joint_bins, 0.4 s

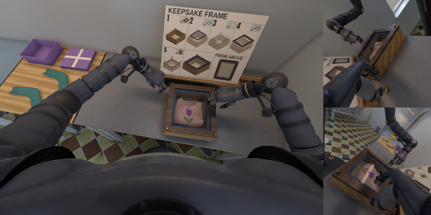R joints -6 45 0 117 82 -84 -60, 361 -257 919, 1 5 -100, 13 99 5, 37, tips 15 21 124, 24 73 125, 7 72 125, -10 40 66, -21 39 60. L joints 46 23 -59 78 86 -73 -82, 493 23 870, 11 -12 -99, 47 88 -5, 28, tips 14 -25 124, 24 -68 126, 6 -68 125, -10 -40 66, -21 -39 60. Torso joints 779. Base. Head 0 66. Camera 110 0 1467, 41 0 -91, 0 -100 0

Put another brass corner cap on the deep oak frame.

128 128 128 128 128 128 128 98 128 128 128 128 128 128 128 128 128 128 128 128 128 128 128 127 114 127 96 127 133 107 73 128 128 128 128 128 128 128 128 128 128 128 128 128 128 128 128 128 128 128 128 128
